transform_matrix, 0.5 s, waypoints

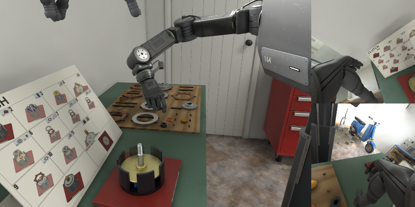R 433 -148 102, -19 -5 -98, -28 96 1, 28, tips 13 11 90, 13 68 91, 5 37 62, -8 34 55, -18 33 51. L 538 223 420, 0 0 -100, -100 0 0, 81, tips 13 10 103, 18 -89 104, 3 -90 105, -11 -90 102, -24 -88 86. Base. Camera 477 526 410, -4 -92 -38, -100 5 -3
right matrix: -0.941 -0.277 -0.193 0.433 -0.272 0.961 -0.050 -0.148 0.200 0.005 -0.980 0.102; gripper: 0.028; thumb: 0.013 0.011 0.090; index: 0.013 0.068 0.091; middle: 0.005 0.037 0.062; ring: -0.008 0.034 0.055; little: -0.018 0.033 0.051
left matrix: 0.000 -1.000 -0.002 0.538 -1.000 0.000 0.000 0.223 0.000 0.002 -1.000 0.420; gripper: 0.081; thumb: 0.013 0.010 0.103; index: 0.018 -0.089 0.104; middle: 0.003 -0.090 0.105; ring: -0.011 -0.090 0.102; little: -0.024 -0.088 0.086
base: 0.000 0.000 0.000

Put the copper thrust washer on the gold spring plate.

right matrix: -0.862 -0.494 -0.114 0.401 -0.491 0.869 -0.060 -0.248 0.129 0.004 -0.992 0.046; index: 0.012 0.068 0.091
left matrix: 0.001 -1.000 -0.003 0.538 -1.000 -0.001 -0.001 0.223 0.001 0.003 -1.000 0.420
